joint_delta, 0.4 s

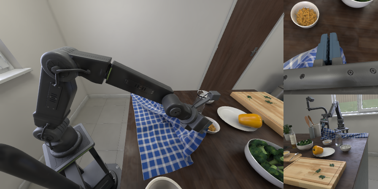R joints 43 28 90 -1 7 165, 421 -461 178, 60 -56 -58, -54 -81 22, 3. Camera 83 -440 492, 59 55 -59, 69 -73 0

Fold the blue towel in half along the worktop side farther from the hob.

R504516572510224495503
